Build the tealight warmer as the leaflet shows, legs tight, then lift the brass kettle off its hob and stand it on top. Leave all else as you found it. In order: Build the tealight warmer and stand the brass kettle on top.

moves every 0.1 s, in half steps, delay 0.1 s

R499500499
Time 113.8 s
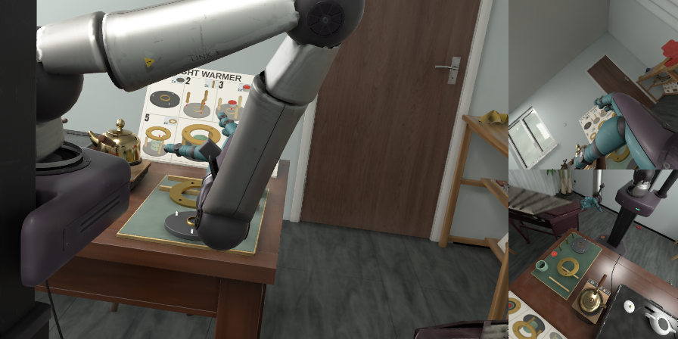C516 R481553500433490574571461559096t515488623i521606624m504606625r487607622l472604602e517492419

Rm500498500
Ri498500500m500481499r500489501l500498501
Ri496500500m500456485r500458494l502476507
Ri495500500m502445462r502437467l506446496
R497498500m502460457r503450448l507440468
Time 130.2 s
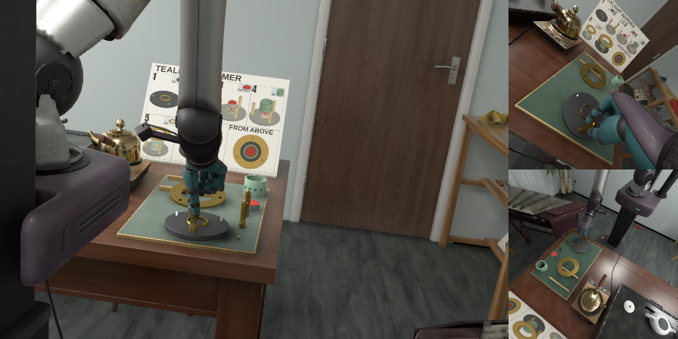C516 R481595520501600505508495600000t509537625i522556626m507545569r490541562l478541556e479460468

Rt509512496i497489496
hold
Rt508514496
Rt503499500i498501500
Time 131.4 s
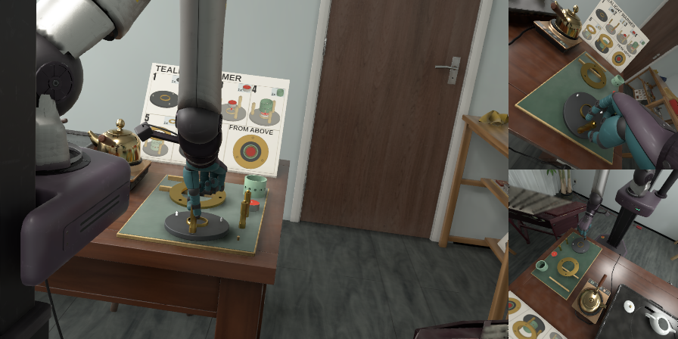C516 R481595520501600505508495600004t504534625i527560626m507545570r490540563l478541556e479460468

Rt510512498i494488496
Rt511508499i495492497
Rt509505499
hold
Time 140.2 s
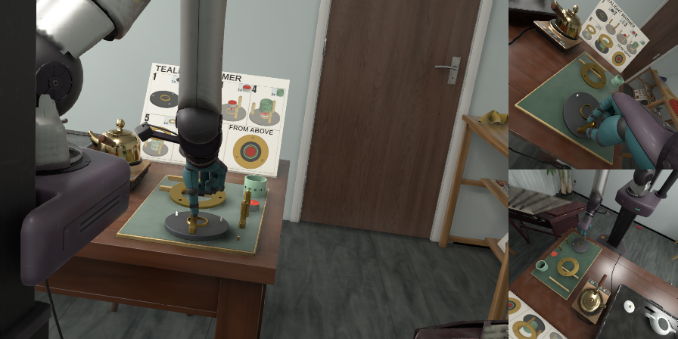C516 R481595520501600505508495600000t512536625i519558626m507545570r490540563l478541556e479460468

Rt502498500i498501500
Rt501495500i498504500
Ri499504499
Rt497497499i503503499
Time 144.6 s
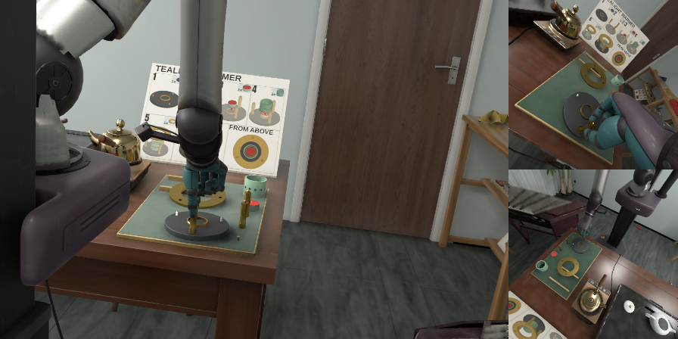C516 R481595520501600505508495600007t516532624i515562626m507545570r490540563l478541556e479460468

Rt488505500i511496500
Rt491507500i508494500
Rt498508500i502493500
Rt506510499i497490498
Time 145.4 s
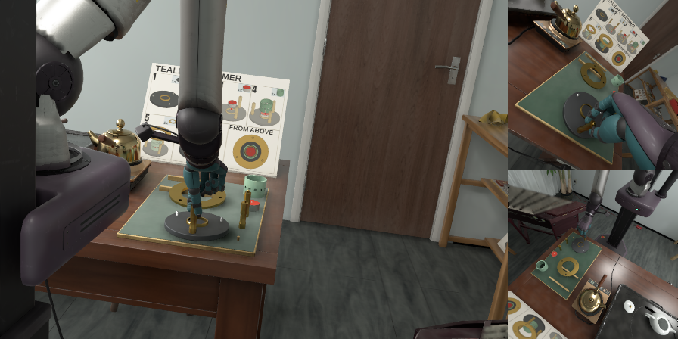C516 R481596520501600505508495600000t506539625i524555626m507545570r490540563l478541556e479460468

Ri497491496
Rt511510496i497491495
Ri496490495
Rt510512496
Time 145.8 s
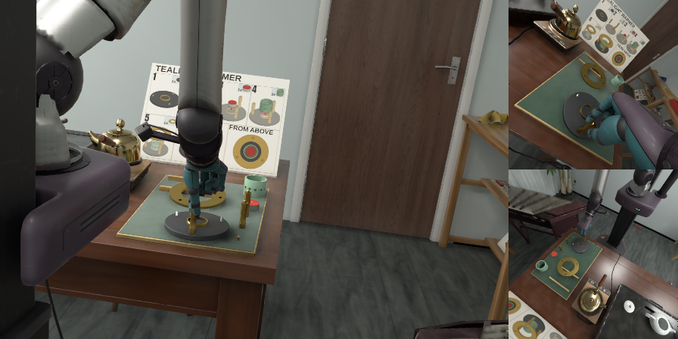C516 R481595520501600505508495600000t509536625i522557626m507545570r490540563l478541556e479460468

Rt509513496i497488496
hold
Rt503499500i499500500
Rt502496500i500503500
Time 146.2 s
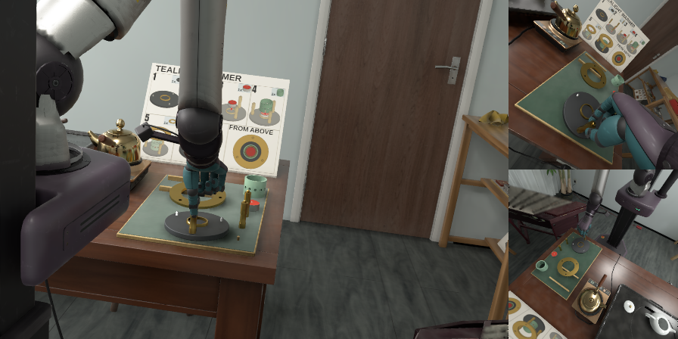C516 R481596520501600505508495600002t514535625i515559626m507545570r490540563l478541556e479460468

Rt502496500i500504500
Rt498497499i502503499
Rt493500500i507501500
Rt488503500i510497500
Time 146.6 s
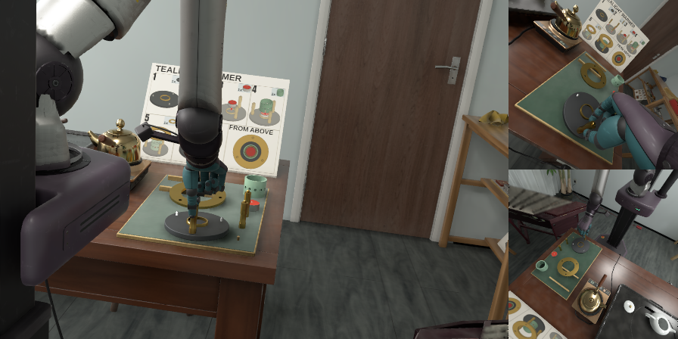C516 R481595520501600505508495600008t516531625i516562626m507545570r490540563l478541556e479460468

Rt489506500i510495500
Rt495507499i505493499
Rt503509499i499491499
Rt509512498i495488497
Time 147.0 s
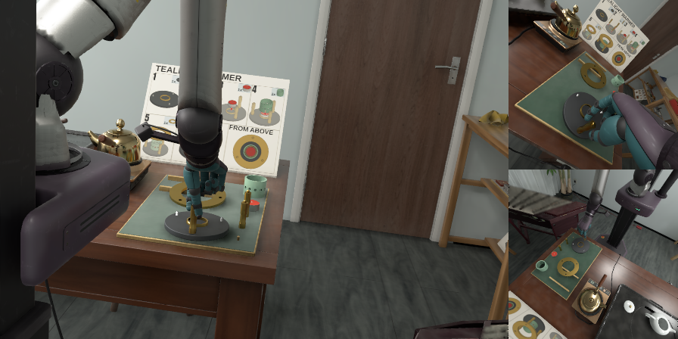C516 R481595520501600505508495600001t503536625i528558626m507545570r490540563l478541556e479460468

Rt510511498i494488496
Rt511507499i496492497
Ri496493497
Rt511508498i496492497
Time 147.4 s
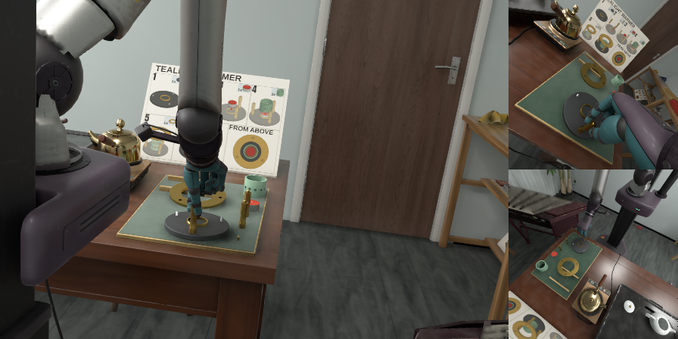C516 R481595520501600505508495600000t506539625i524554626m507545570r490540563l478541556e479460468

Rt511509497i496491496
Rt511510496i496490496
Rt511511496
Rt510512496i497489496
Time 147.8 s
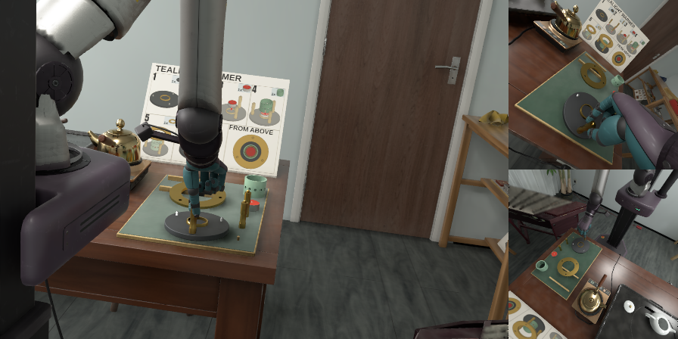C516 R481595520501600505508495600000t509536625i521557626m507545570r490540563l478541556e479460468

hold
Rt507514496
Rt502498500i498502500
Rt502496500i499505500
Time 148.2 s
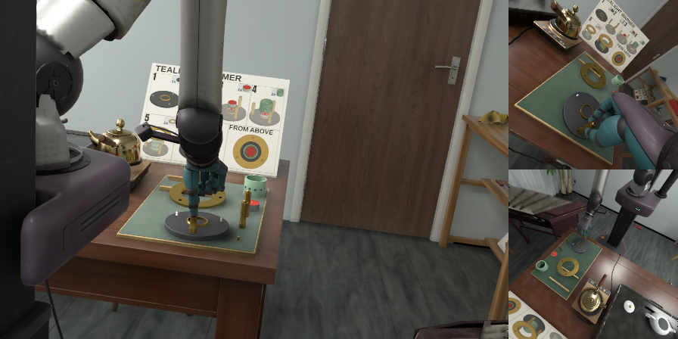C516 R481595520501600505508495600002t515535625i516559626m507545570r490540563l478541556e479460468

Rt500496499i500504499
Rt495498499i505502499
Rt490502500i510499500
Rt488505500i511496500
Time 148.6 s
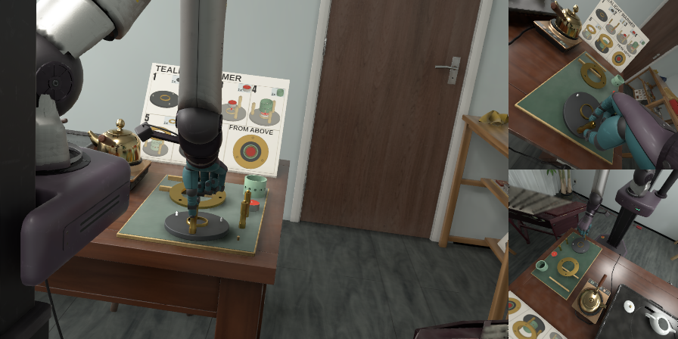C516 R481595520501600505508495600008t515531624i517563626m507545570r490540563l478541556e479460468

Rt492507500i507494500
Rt500508499i501492499
Rt507511499i496489498
Rt510511498i494488496
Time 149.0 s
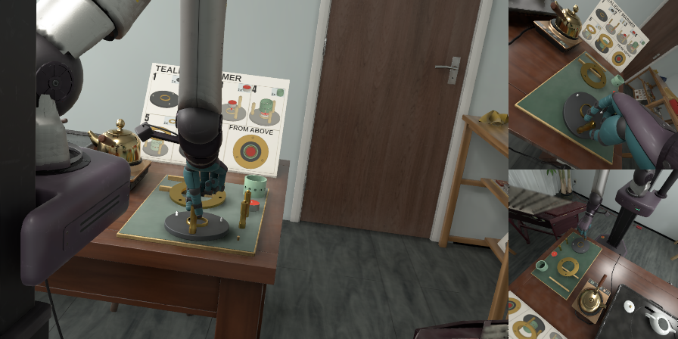C516 R481595520501600505508495600000t504537624i527557626m507545570r490540563l478541556e479460468

Rt510507499i495492497
Rt510507499
Rt511508498
Ri497492496
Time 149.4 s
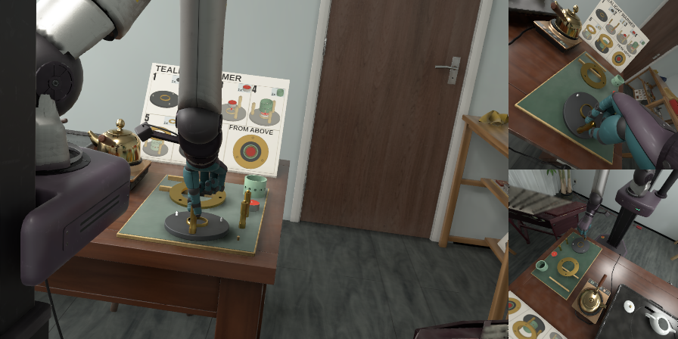C516 R481595520501600505508495600000t507538625i524555626m507545570r490540563l478541556e479460468

Rt511510497i496491496
Rt511511496i496490496
Ri496489496
Rt510513496
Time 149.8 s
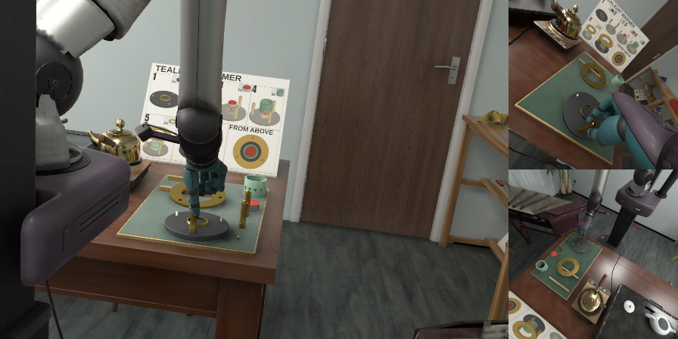C516 R481595520501600505508495600000t510536625i520558626m507545570r490540563l478541556e479460468

hold
Rt503499500i499501500
Rt502496499i499504500
Rt501496499i500504499
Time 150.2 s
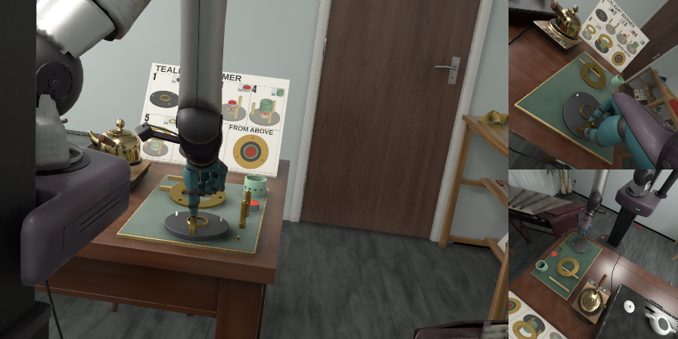C516 R481595520501600505508495600003t515534625i516559626m507545570r490540563l478541556e479460467

Rt497497500i503503500
Rt491500500i508500500
Rt488504500i511496500
Rt489506500i509494500
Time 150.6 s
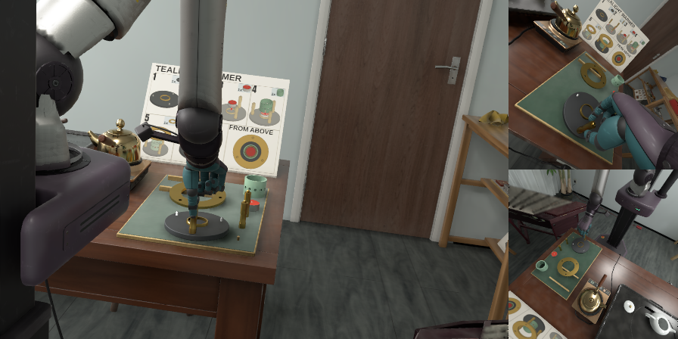C516 R481595520501600505508495600009t513530625i519563626m507545570r490540563l478541556e479460468

Rt497508500i504493500
Rt504510499i497491498
Rt510512498i494488496
Rt511508499i495491497
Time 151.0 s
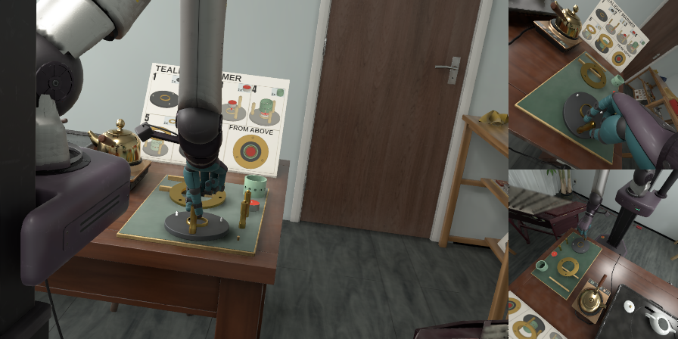C516 R481595520501600505508495600000t504537625i528556626m507545570r490540563l478541556e479460468

Rt511507499i496492498
Rt511507498
Ri496492496
Rt510510497
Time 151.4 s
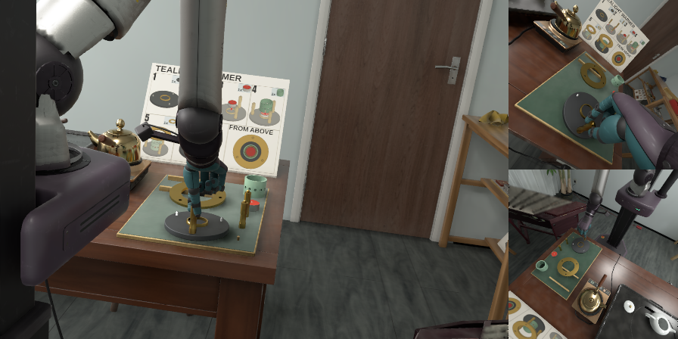C516 R481595520501600505508495600000t507538625i524556627m507545570r490540563l478541556e479460467

Rt510511496i496490495
Rt511512496
Ri497488496
hold
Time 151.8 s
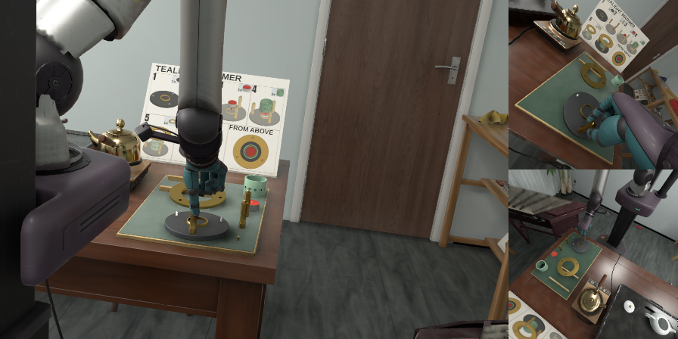C516 R481596520501600505508495600001t511536625i519558626m507545570r490540563l478541556e479460468

Rt504513496
Rt502507497i500493497
Rt502499499i500501499
Rt502495500i499505500
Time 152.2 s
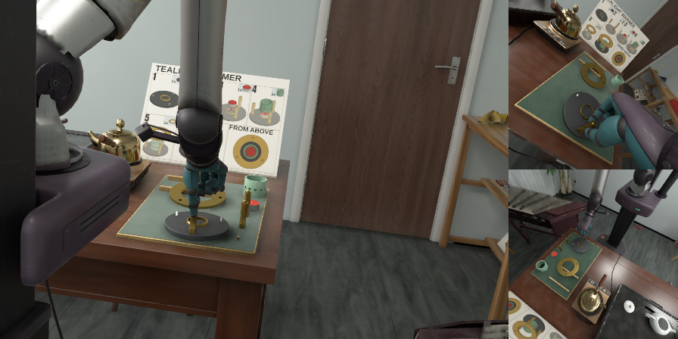C516 R481596520501600505508495600003t514535625i516559626m507545570r490540563l478541556e479460468

Rt502496500i500504500
Rt500497500
Ri501501500
Rt499500500
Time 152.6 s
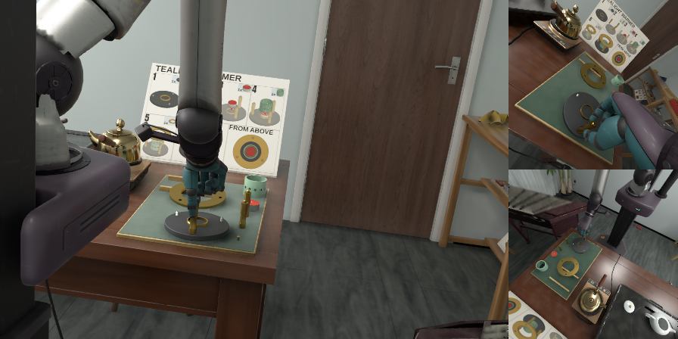C516 R481595520501600505508495600009t516530625i516563626m507545570r490540563l478541556e479460468

Rt500501500
Rt499500500i499500500m500500502r500500502l500499501
Rm499500502l500500502
Rt499503500i499496500m499498504r500500503l501499503
Rt500506500i501493500
Ri501493500m500499502
Rt500505500i500497499
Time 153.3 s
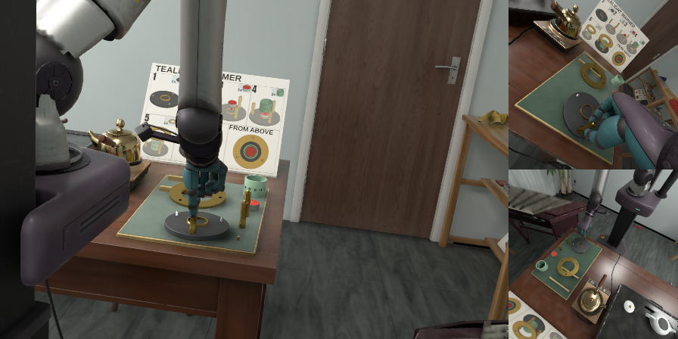C516 R481595520501600505508495600004t515533625i515561626m506543574r490540566l479540559e479460468

Rt500504499i501493498
Rt501509497i502489496m500500497r500500498l500500498
Rt501512495i502485495r500500497
Ri502486495m500500497r500500497l500500497
Rm500500497r500500497
Rm500500497r500500497l501501498
Rm500500497r500500497l501501498
hold
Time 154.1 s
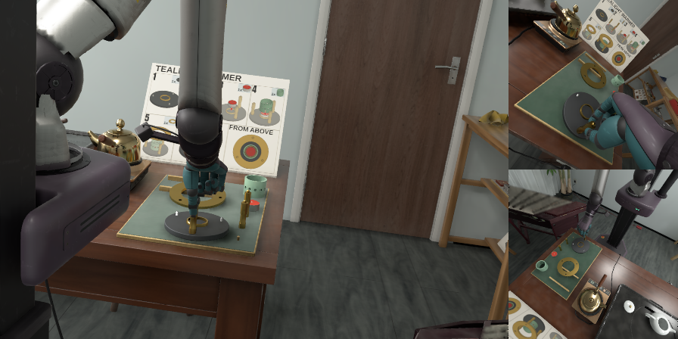C516 R481596520501600505508495600002t515534624i516558626m506544569r490540561l479540555e479460468

Rm500500497r500500497l500500498
hold
Rm500500497r500501497l500500498
hold
Rm500500497l500501499
Rm500501498r499501499l500501499
hold
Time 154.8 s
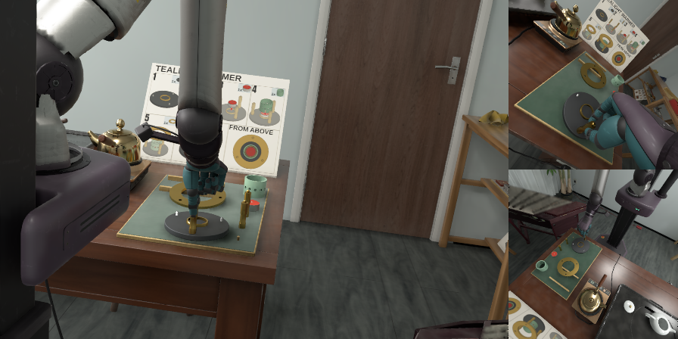C516 R481596520501600505508495600002t515534624i516558626m506544564r490541557l479541552e479460468

hold
Rt501509497i502491497m500500501r500500501l500500501
Rt500498500i500502500m500499502r500499502
Rt499495500i500505500m500499503r500499503l500499502
Rt496496500i504503500l501499502
Rt492500500i508500500m500500502r500500502l501499502
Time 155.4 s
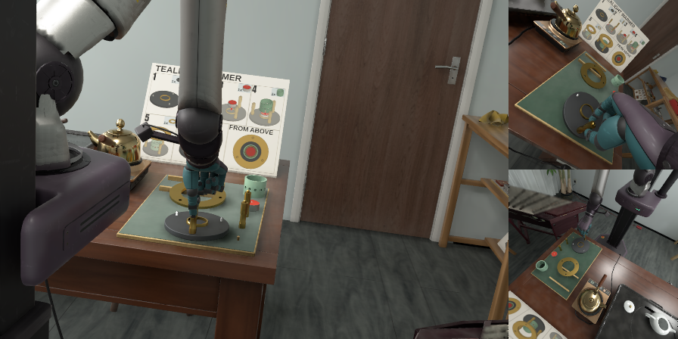C516 R481596520501600505508495600007t515531624i516562626m506544566r490540559l478541553e479460468

Rt489504500i510496500m500500502r500500502
Rt491506500i508495500m500500502l500500501
Rt498507500i503493499l500500501
Rt505510499i497490498m500500501r500500501
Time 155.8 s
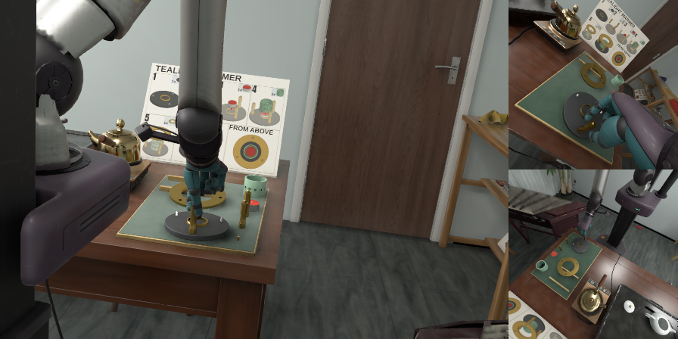C516 R481595520501600505508495600003t504534624i527559626m506544568r490540561l479540555e479460468

Rt510512498i494487496m500500501l501500501
Rt511507499i495491498r500500501
Ri496492497m500500501
Rt510507498r500500501
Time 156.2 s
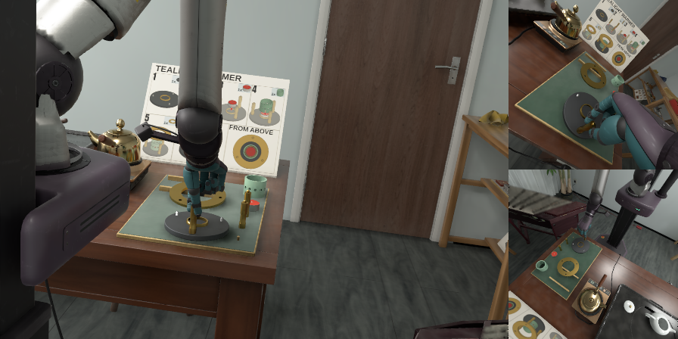C516 R481595520501600505508495600000t506538624i525554626m506544569r490540562l479540556e479460468

Rt510509497i496491496
Rt510510497i496491496l500500501
Rt510510496i496490495
Rt510511496i497489495
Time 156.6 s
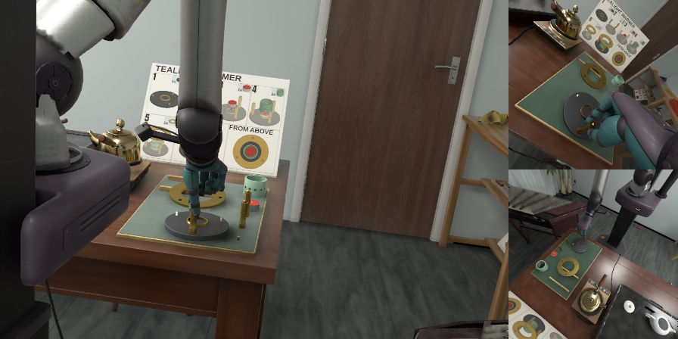C516 R481595520501600505508495600000t509536624i521557626m506544570r490540563l479540556e479460468

Rt510512496
Ri499487496
Rt503500500i499500500m500500501
Rt502497500i499503500
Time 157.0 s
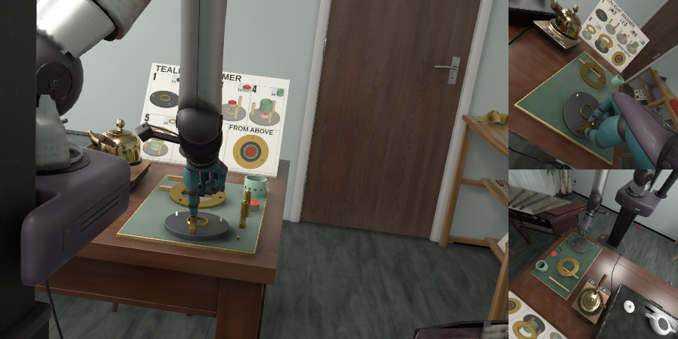C516 R481596520501600505508495600002t515535624i516559626m506544570r490540563l479540557e479460468

Rt501495500i500504500
Rt498496499i501503499
Rt493499500i506501500
Rt489503500i510497500
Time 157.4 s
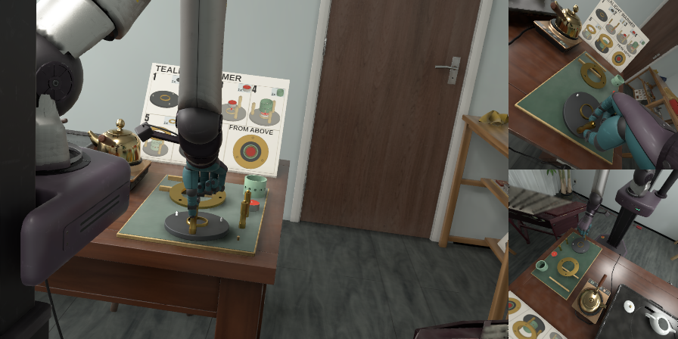C516 R481595520501600505508495600008t515530624i517562626m506544571r490540563l479540557e479460468

Rt488506500i510495500
Rt494507499i506493499
Rt502509499i499491498
Rt509511498i495488497
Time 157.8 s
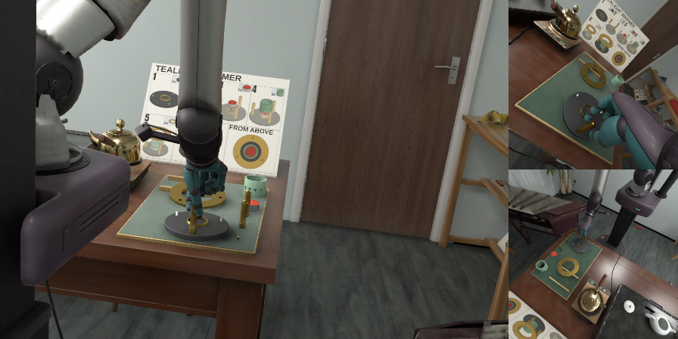C516 R481595520501600505508495600000t503536624i528556626m506544571r490540563l479540557e479460468

Rt509511498i494488497
Rt510507499i496492497
Ri496492497
Rt511508498
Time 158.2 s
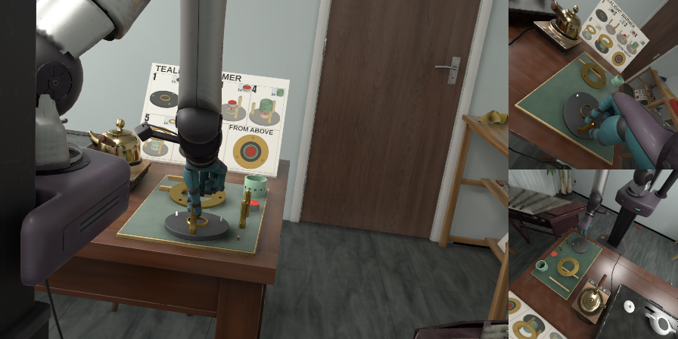C516 R481595520501600505508495600000t506538624i524554626m506544571r490540563l479540557e479460467

Ri496491496
Rt511510497i496490496
Rt511511496i496490495
hold
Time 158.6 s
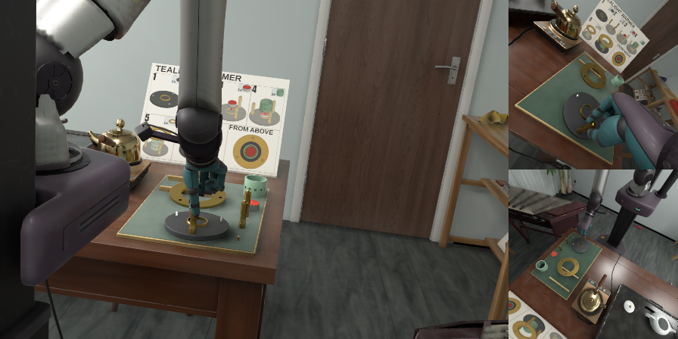C516 R481595520501600505508495600000t510535625i520557626m506544571r490540563l479540557e479460467

hold
Ri500487496
Rt502498500i498501500
Rt502495500i499504500
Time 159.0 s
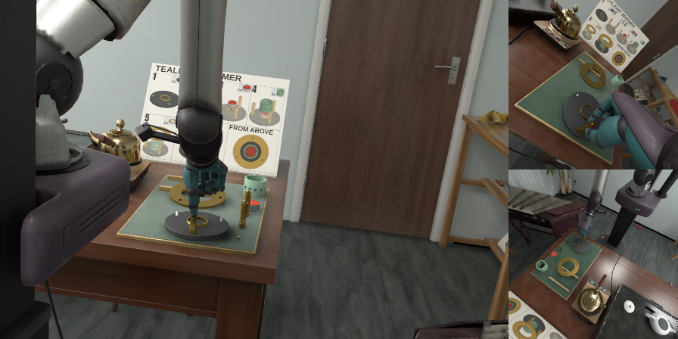C516 R481595520501600505508495600002t515535624i516559626m506544571r490540563l479540557e479460467

Rt500495500
Rt495497500i504502500
Rt490501500i508499500
Rt488505500i511496500
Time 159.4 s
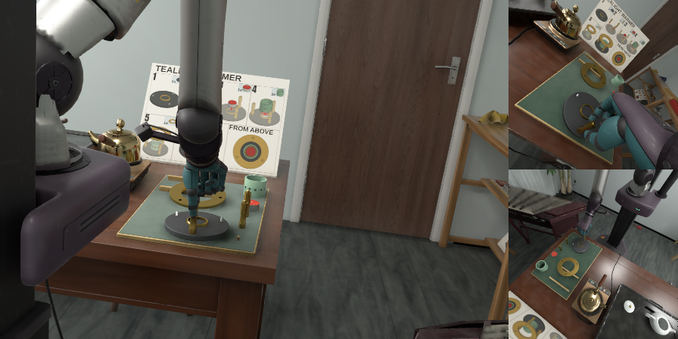C516 R481596520501600505508495600008t513530625i518562626m506544571r490540563l479540557e479460468

Rt492507500i508494500
Rt499508499i502493499
Rt506511498i496489497
Rt510512498i494487496
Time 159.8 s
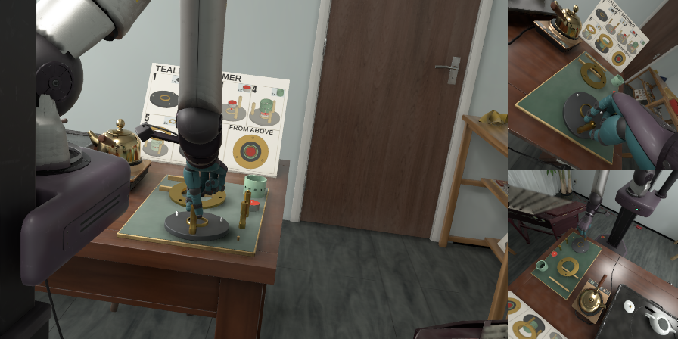C516 R481595520501600505508495600000t503536624i527556626m506544571r490540563l479540557e479460468

Rt511507499i496492497
Ri496492497
hold
Rt510508497i496491496
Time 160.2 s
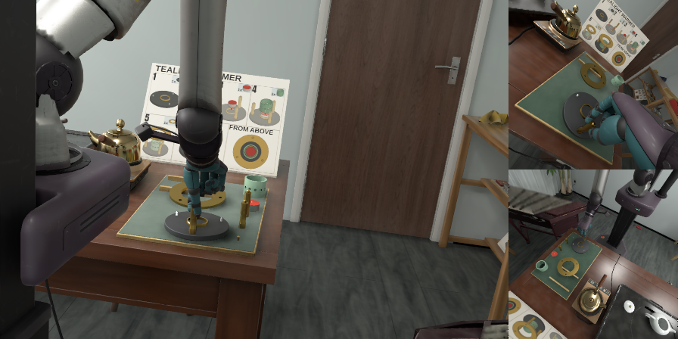C516 R481595520501600505508495600000t507538625i523555626m506544571r490540563l479540557e479460468

Rt510509497
Rt511510496i497490496
Rt510511496i497489496
Rt509512496
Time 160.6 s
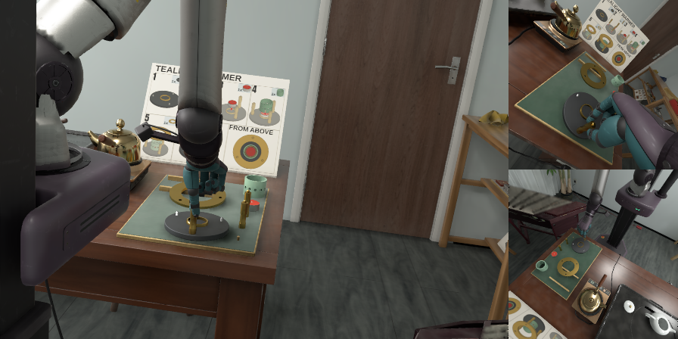C516 R481595520501600505508495600001t510535624i520558626m506544571r490540563l479540557e479460468

Rt508513496i499487496
Rt503499500i498501500
Rt503496500i499504500
Rt502495499i499504499
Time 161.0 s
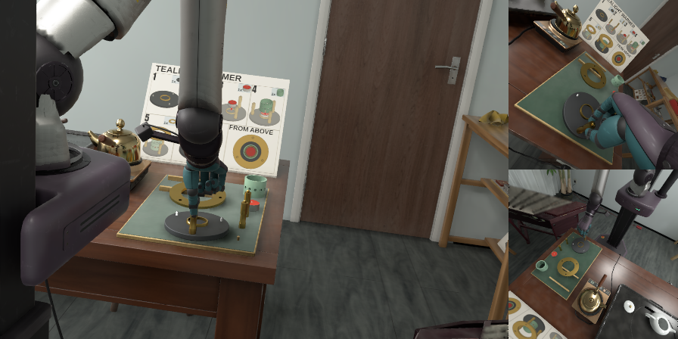C516 R481595520501600505508495600004t515533625i516560627m506544571r490540563l479540557e479460468

Rt498497499i502503499
Rt492500500i507500500
Rt488504500i510497500
Rt489506500i510494500
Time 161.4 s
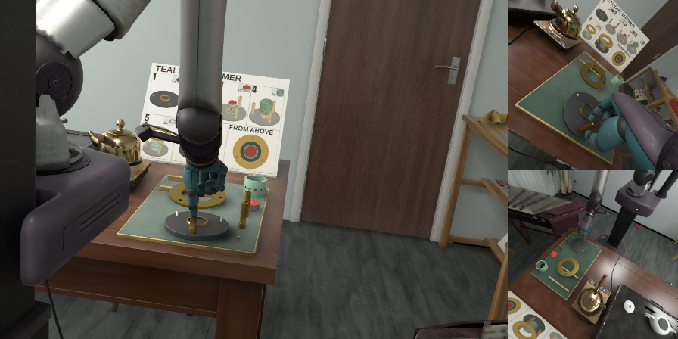C516 R481596520501600505508495600008t513530624i518563626m506544571r490540563l479540557e479460468

Rt495507500i504493500
Rt503509499i498491498
Rt509512498i494488496
Rt511508499i495491497
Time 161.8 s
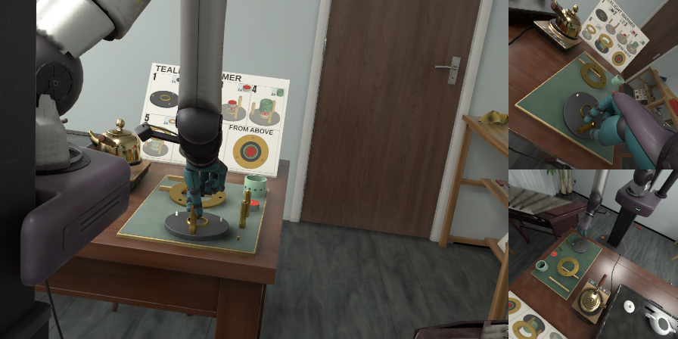C516 R481595520501600505508495600000t505539624i526554626m506544571r490540563l479540557e479460468

hold
Rt511507499i497492497
Rt511508498
Rt511508497i496491496
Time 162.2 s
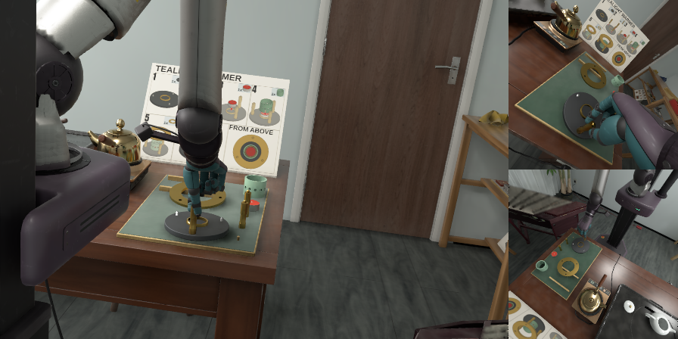C516 R481595520501600505508495600000t506538624i523555626m506544571r490540563l479540557e479460468

Rt512509497
Rt512510497i496490496
hold
Rt512511496
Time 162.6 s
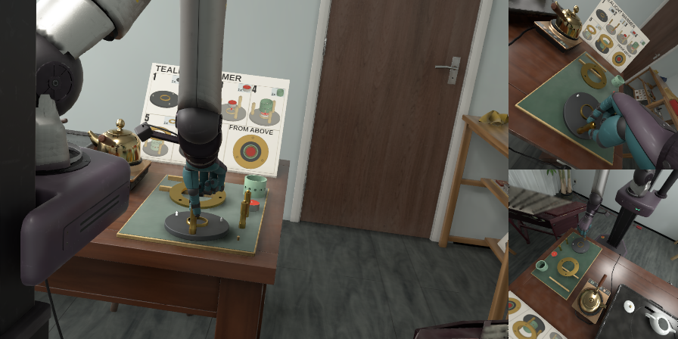C516 R481596520501600505508495600000t507536624i519557626m506544571r490540563l479540557e479460468

Rt508498500i498501500
Rt507496500i498503500
Rt506494501i498505500
Rt501496500i500503499
